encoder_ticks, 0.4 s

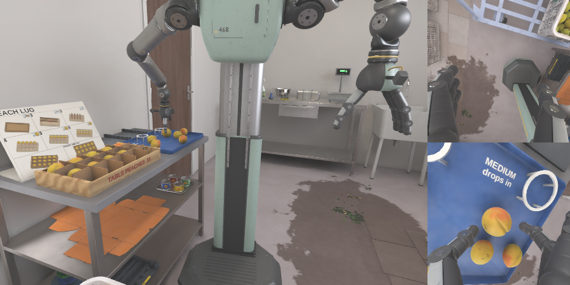R joints -48 58 -102 68 46 -15 -109, -402 -503 71, -23 -7 -97, -93 -29 24, 68, tips 0 -43 144, 23 102 129, 0 42 146, -23 102 129. L joints -44 131 17 120 -47 9 -125, 431 365 304, 0 0 -100, 0 -100 0, 126, tips 0 76 145, 23 -74 147, 0 -74 147, -23 -74 147. Torso joints 937. Base. Camera 1098 89 421, -95 -17 -27, -18 98 2
1498,2709,887,2819,2573,1877,809,68,0,-43,144,23,102,129,0,42,146,-23,102,129,1544,3535,2241,3411,1513,2148,629,126,0,76,145,23,-74,147,0,-74,147,-23,-74,147,937,0,0,2048

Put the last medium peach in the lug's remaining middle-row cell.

1509,2675,898,2761,2544,1893,831,40,0,-35,144,23,102,130,0,30,146,-23,103,129,1543,3535,2241,3411,1514,2148,629,126,0,76,145,23,-74,147,0,-74,147,-23,-74,147,937,0,0,2048
